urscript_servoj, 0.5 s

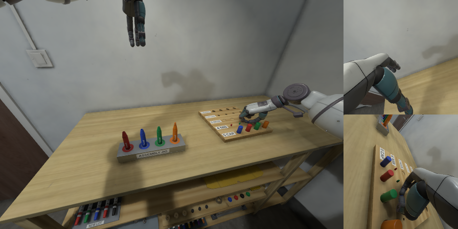R joints -6 74 52 97 105 -64 -62, 590 -690 864, 25 -12 -96, 68 73 8, 0, tips 24 44 133, 28 67 135, 8 54 89. L joints 148 6 -71 69 70 -100 58, 819 -144 1276, 0 0 -100, -100 0 0, 119, tips 22 14 152, 30 -130 154, 6 -130 154. Torso joints 290. Base. Camera 257 -37 1262, 78 -35 -52, -41 -91 0
servoj([-0.1130, 1.2833, 0.9147, 1.6929, 1.8399, -1.1231, -1.0750]) # right
rq_move(255) # right
set_thumb([0.024, 0.044, 0.133]) # right
set_index([0.028, 0.067, 0.135]) # right
set_middle([0.008, 0.054, 0.089]) # right
servoj([2.5805, 0.1099, -1.2345, 1.2006, 1.2145, -1.7524, 1.0145]) # left
rq_move(0) # left
set_thumb([0.022, 0.014, 0.152]) # left
set_index([0.030, -0.130, 0.154]) # left
set_middle([0.006, -0.130, 0.154]) # left
set_torso([0.290])
set_base([0.000, 0.000, 0.0000])

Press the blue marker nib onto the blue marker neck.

servoj([-0.1051, 1.2875, 0.9347, 1.6975, 1.8362, -1.1467, -1.0575]) # right
rq_move(254) # right
set_thumb([0.025, 0.047, 0.132]) # right
set_index([0.029, 0.064, 0.134]) # right
set_middle([0.008, 0.054, 0.085]) # right
servoj([2.5805, 0.1108, -1.2342, 1.2018, 1.2147, -1.7526, 1.0148]) # left
set_base([0.000, 0.000, 0.0001])
